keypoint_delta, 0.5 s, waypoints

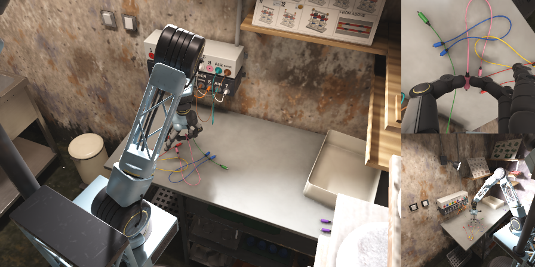R -84 1114 1053, 3 100 4, -96 4 -28, 5, tips 0 -17 158, 30 104 173, 0 11 160, -30 98 174. Base. Camera 1239, -1 72 70, 100 2 0

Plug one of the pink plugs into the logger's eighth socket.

R496455491580473507592486520t500518488i500494502m500471479r500496502 B501500500
